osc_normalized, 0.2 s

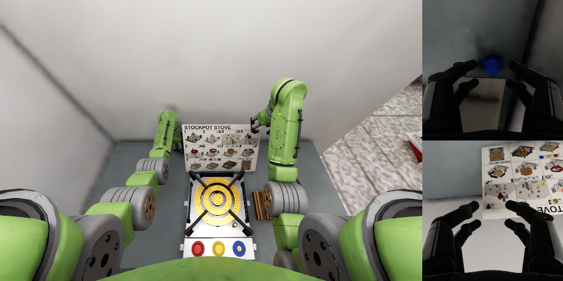R 532 -230 327, 27 -2 -96, 7 100 0, 42, tips 18 -29 147, 18 29 147, -18 30 146, -18 -30 147. L 616 196 50, 0 -10 -100, 100 1 -1, 50, tips 19 33 146, 18 -33 146, -18 -33 147, -18 33 146. Base. Head 0 55. Camera 107 0 842, 57 0 -82, 0 -100 0

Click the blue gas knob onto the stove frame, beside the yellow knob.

[0.003, 0.000, -0.001, 0.000, 0.000, 0.000, 0.32, 0.000, 0.000, 0.000, 0.000, 0.000, 0.000, 0.000, 0.000, 0.000, 0.000, 0.000, 0.000, 0.002, 0.000, -0.120, -0.001, -0.006, -0.001, 0.20, 0.000, 0.000, 0.000, 0.000, 0.000, 0.000, 0.000, 0.000, 0.000, 0.000, 0.000, 0.000, 0.000, 0.000, 0.000, 0.000, 0.000]
